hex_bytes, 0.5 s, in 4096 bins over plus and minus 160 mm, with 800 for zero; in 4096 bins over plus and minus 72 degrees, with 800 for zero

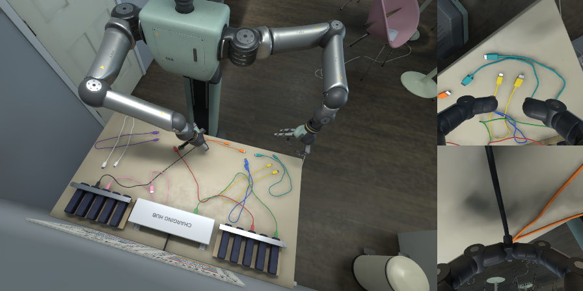R -39 926 503, 30 91 29, -59 -6 80, 3, tips 0 -12 129, 23 102 128, 0 9 130, -23 105 127. L 386 830 422, -19 97 -15, 59 -1 -81, 24, tips 0 22 129, 23 -102 129, 0 -20 130, -23 -101 131. Base. Camera 966, 4 89 46, 100 -5 0

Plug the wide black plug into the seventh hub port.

6BC7C387C800800800FFF800800800800800800800800800800800800800800800800800800CF0800800800800800800800800800800800800800800800
